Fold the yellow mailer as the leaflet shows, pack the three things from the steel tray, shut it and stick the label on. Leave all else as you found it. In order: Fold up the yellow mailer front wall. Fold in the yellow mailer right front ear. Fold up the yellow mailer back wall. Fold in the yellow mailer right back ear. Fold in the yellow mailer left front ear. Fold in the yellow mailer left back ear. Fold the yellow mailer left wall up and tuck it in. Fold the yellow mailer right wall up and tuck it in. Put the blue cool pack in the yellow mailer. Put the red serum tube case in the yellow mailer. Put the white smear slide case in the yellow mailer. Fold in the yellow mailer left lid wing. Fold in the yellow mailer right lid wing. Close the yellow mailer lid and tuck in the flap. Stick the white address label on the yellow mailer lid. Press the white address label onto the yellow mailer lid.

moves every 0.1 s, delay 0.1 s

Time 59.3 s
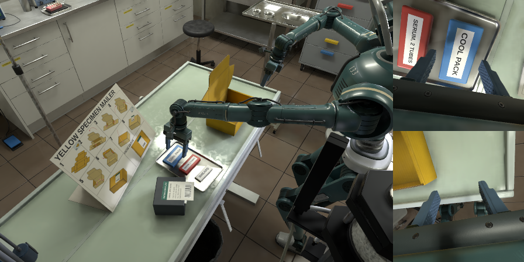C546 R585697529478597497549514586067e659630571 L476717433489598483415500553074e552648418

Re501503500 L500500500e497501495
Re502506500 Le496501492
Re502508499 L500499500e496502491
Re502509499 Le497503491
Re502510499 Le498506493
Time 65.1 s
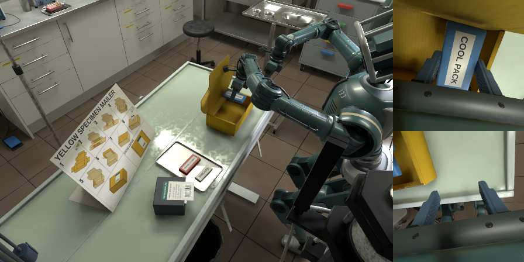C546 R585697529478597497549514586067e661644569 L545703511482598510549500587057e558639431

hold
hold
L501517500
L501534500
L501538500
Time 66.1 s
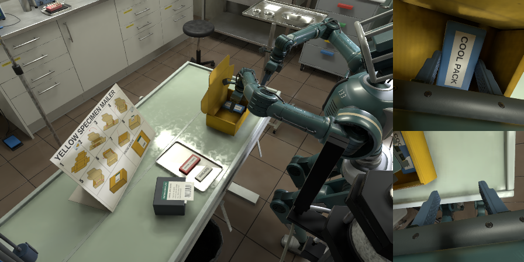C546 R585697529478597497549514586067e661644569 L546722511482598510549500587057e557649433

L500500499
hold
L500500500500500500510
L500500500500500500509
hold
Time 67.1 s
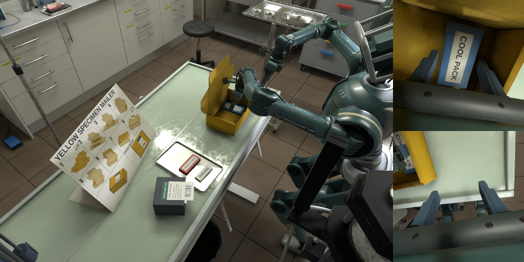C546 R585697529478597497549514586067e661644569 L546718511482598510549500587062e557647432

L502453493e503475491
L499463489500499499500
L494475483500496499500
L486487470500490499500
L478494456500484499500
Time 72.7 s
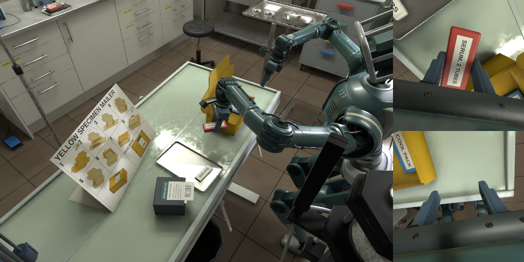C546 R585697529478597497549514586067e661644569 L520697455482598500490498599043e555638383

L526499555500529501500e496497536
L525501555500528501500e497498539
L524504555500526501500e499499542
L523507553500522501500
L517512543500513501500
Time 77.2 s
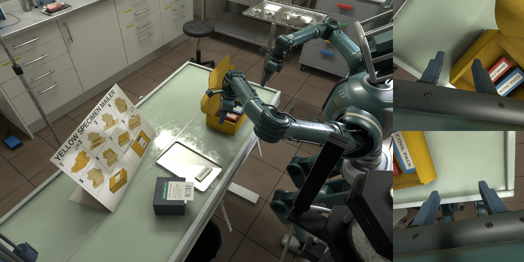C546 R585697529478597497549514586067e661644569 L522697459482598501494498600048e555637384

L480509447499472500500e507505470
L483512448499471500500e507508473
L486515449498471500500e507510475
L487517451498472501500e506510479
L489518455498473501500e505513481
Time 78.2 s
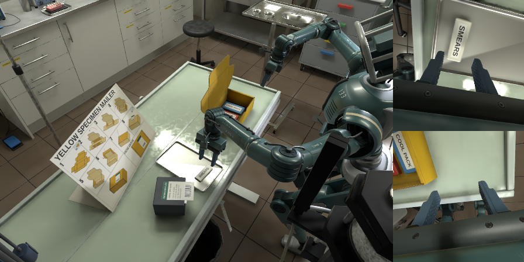C546 R585697528478597497549514586067e661644569 L509709415488598484420500561048e560647364

L500500501500500500500
hold
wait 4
L501500501
hold
L500500500
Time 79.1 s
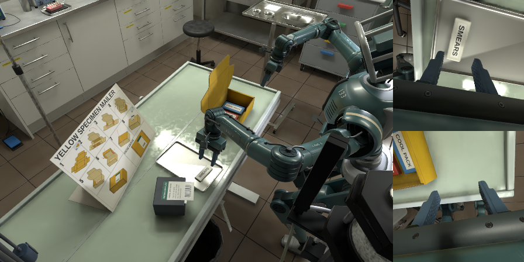C546 R585697529478597497549514586067e661644569 L509709415488598484421500561048e560647364

hold
L499503498
L494513490
L489524482
L492529485
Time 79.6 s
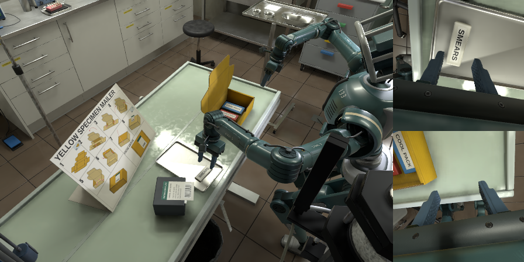C546 R585697529478597497549514586067e661644569 L506715411488598484421500561048e560649363

L497526493
L499515498
hold
hold
L500500501500500500480
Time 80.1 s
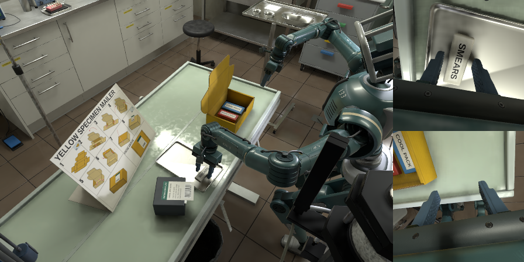C546 R585697529478597497549514586067e661644569 L505722409488598484421500561048e560652363

hold
hold
hold
hold
hold
L500486501
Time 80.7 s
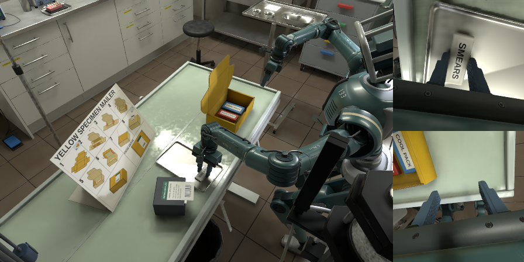C546 R585697529478597497549514586067e661644569 L505722409488598484420500561031e560652363

L501472504500501500500
L504471514500507500500
L507476526501514500500e498487508
L511477540501521499500
L514476549502526499500
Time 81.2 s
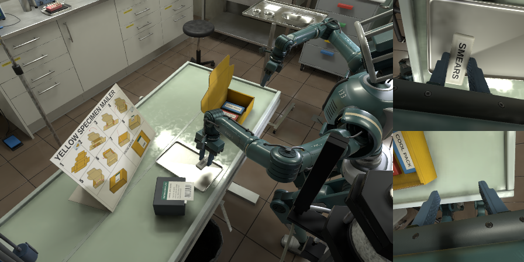C546 R585697529478598497549514586067e661644569 L507710418485598486430499572031e560648364

L515478552502528499500
L515480552502528499500
L516484550501528500500e493488526
L517488548501529500500e494488527
L517492545500529500500
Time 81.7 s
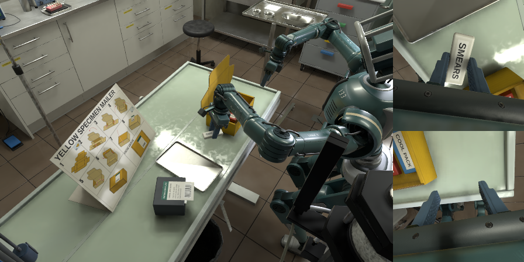C546 R585697529478597497549514586067e661644569 L517698448482598498483499599031e555640379

L516495543500529501500
L516499542500529501500
L517501541500528501500
L517504542500526501500e497498528
L517507543500524501500e497500532
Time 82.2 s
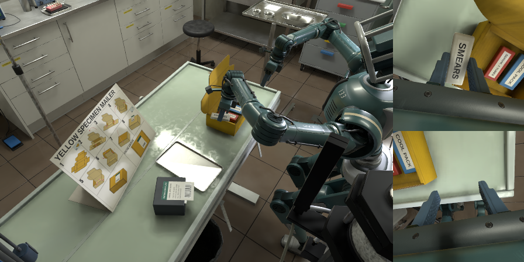C546 R585697529478597497549514586067e661644569 L526697470482598507532499595031e553639391

L514511539500515501500e498502530
L510514530
L505510516
hold
hold
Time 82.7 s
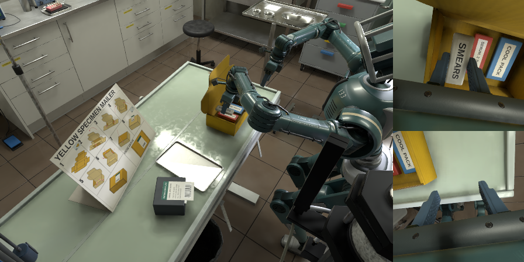C546 R585697529478597497549514586067e661644569 L532703485482598510548500588031e552640406

hold
L500500500500501500500
hold
L500509499
L500526499
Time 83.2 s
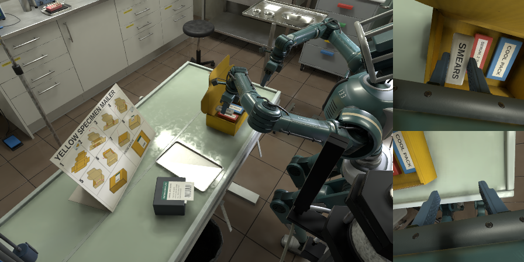C546 R585697529478597497549514586067e661644569 L532703485482598510549500587031e552640405

L499537499
L499536499
L500529500e498511504
L501522500e499506504
L500513500
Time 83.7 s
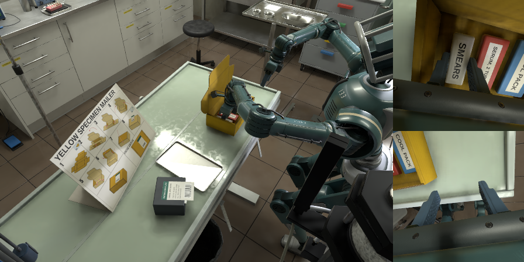C546 R585697529478597497549514586067e661644569 L531720485482598510549500587031e550648407

L500505500
hold
hold
L500500500500499500510
L500500500500499500509
hold
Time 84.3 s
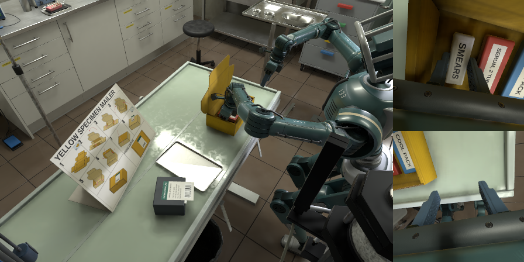C546 R585697529478597497549514586067e661644569 L531723485482598510548500587035e550649407

hold
L500490499
L500472499
R491500495503500502466 L501457497500500500460
R476501487508500505500 L501451494
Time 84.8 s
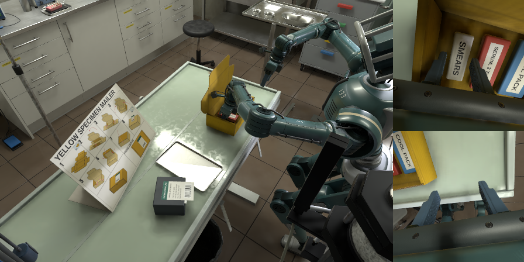C546 R585697529478597497549514586067e661644569 L531717484482598510548500588040e551647406

R462502480512501508500 L499457489502500499500e505481482
R455503477514501510500 L495468482507500496500
R459506480513501509500 L489478473514500493500
R469512486509501506500 L483485462522500489500
R478522495505500504500 L480489458527500486500
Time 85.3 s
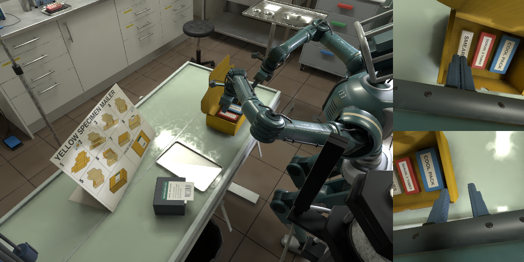C546 R564699518464592518549502587033e640641556 L528696474489596525548483586000e553644383

R485532502 L477490459528499486500
R490536505 L470493469526499487500
R491535506 L463498485524499488500
R493526504500500500475 L458504503521499489500e492514514
R497513502e497503498 L457508518518500491500
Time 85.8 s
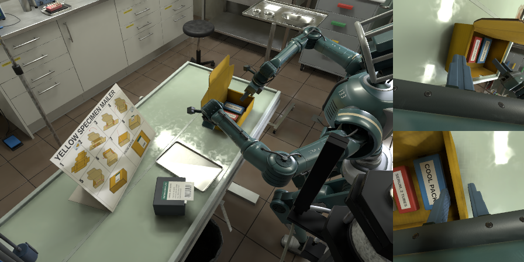C546 R557715519462590521549500587033e635649554 L514692458509575565537437568000e558656365

Re499497499 L464508528514500493500
L478508533509500495500
Re500500500 L493508536505500497500e491518533
R501500500500500500500 L506506535502500499500
L510503527
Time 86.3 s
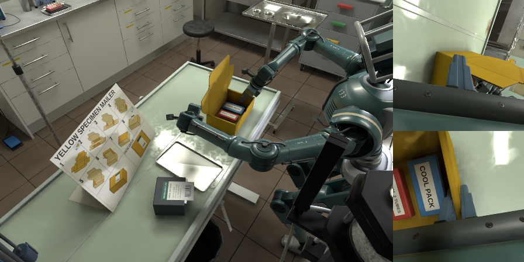C546 R556718519462590521549500587009e634650554 L499696475518556581528418550000e550665387

R501500500500500500497 L507500514
R500500500
hold
hold
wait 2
L508500490
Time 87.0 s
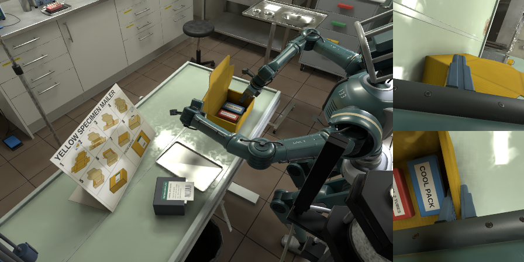C546 R557718519462590521549500587009e635650554 L502697480518556581528418550000e550665388

L516500481499499501500
L522499482496497505500
L526498489493496508500
L527498498492495510500
L526498506491494512500
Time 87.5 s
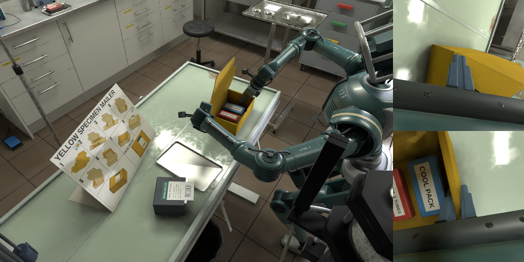C546 R557718519462590521548500588009e635650554 L511696473508563577532425558000e555661371

L525498514491493514500e503480495
L521498519491493515500e499478506
L515498524489494516500e494477520
L508499526487495516500e491478531
L500498528487497514500e490480540
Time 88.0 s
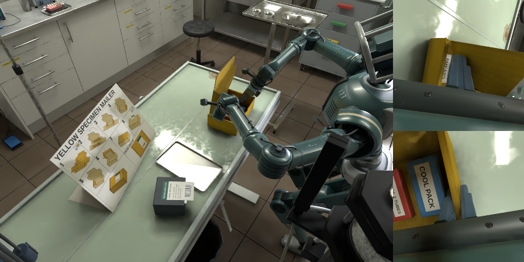C546 R557718520462590521548501588009e635650555 L521696481478575563541448575000e554649376

L492499527488499511500e492483541
L487500521492500506500
L487500514
L491500508
hold
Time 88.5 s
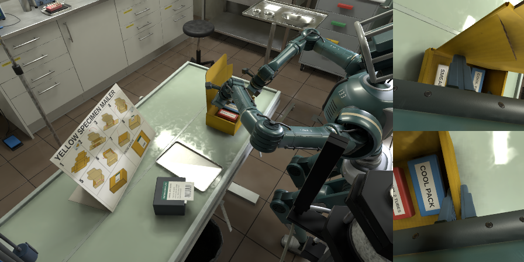C546 R557718520462590522550500587009e635650554 L517695491467579551545466582000e552645389

L499500501500500501500
hold
hold
L509500490504500498500
L517501479507501494500
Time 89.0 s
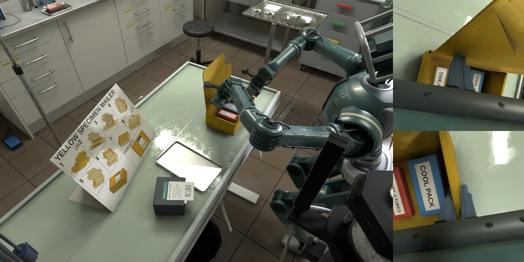C546 R557718520462590522550500587009e634650554 L517695492467579552546465582000e552646388

L514502471510502488500
R500500499500499500517 L507501468512504484500
L505499466506506484500
R501497498 L507497466497508488532
R505482497 L513499476487506498500
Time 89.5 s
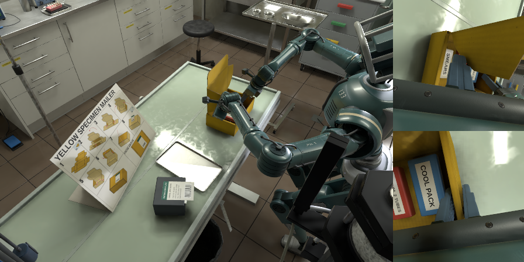C546 R557718519462590522549500587020e634650554 L522695477486575564540445573000e556652371

R509465496 L517502486480502508500e500481507
R512460497497500501500 L519504494477500515500e497475517
R511463500493501501500 L518505498477499518500
R509474511485503502500 L514510501480498518500
R508484521477505503500 L509517502484498515500
